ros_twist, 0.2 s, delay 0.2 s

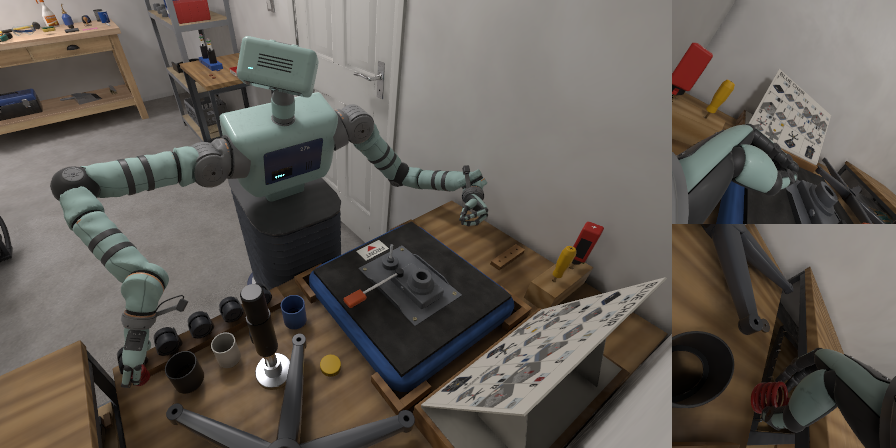R 473 -544 110, -13 -31 -94, 91 -41 1, 30, tips 13 17 104, 18 59 105, 3 59 105. L 515 359 188, 16 -98 -8, -99 -17 1, 0, tips 11 -34 103, 19 -41 105, 3 -41 105. Base. Camera 1040 -335 839, -68 36 -64, 49 87 -3

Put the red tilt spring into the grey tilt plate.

right_twist: {linear: {x: 0.008, y: 0.176, z: 0.159}, angular: {x: 0.01, y: 0.02, z: 0.23}}
right_gripper: {position: 0.015}
right_thumb: {thumb_x: 0.000, thumb_y: 0.000, thumb_z: 0.000}
right_index: {index_x: 0.000, index_y: 0.000, index_z: 0.000}
right_middle: {middle_x: 0.000, middle_y: 0.000, middle_z: 0.000}
left_twist: {linear: {x: 0.000, y: 0.002, z: -0.001}, angular: {x: 0.00, y: 0.00, z: 0.00}}
left_gripper: {position: 0.000}
left_thumb: {thumb_x: 0.006, thumb_y: -0.010, thumb_z: 0.003}
left_index: {index_x: 0.000, index_y: 0.000, index_z: 0.000}
left_middle: {middle_x: 0.000, middle_y: 0.000, middle_z: 0.000}
cmd_vel: {linear: {x: 0.000, y: 0.000}, angular: {z: 0.00}}
